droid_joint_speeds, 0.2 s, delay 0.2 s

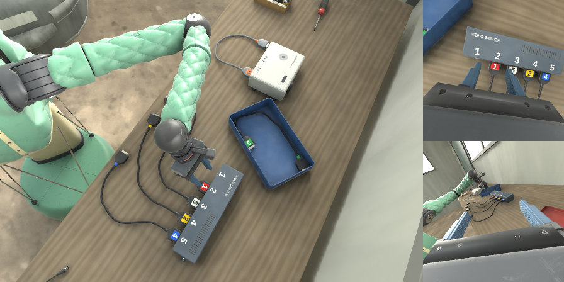R joints 51 34 -29 114 -63 58 -27, 687 -35 247, -7 100 -7, 99 6 -12, 110. L joints -42 84 58 129 -109 95 65, 566 592 120, 37 26 -89, 56 -83 0, 53. Torso joints 458. Camera 821 482 1014, -36 19 -92, 43 90 2

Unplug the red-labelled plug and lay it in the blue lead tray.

[0.00, 0.00, 0.00, 0.00, 0.00, 0.00, 0.00, 0.00, -0.02, -0.01, -0.05, 0.02, -0.05, -0.04, 0.03, 0.52, 0.000]
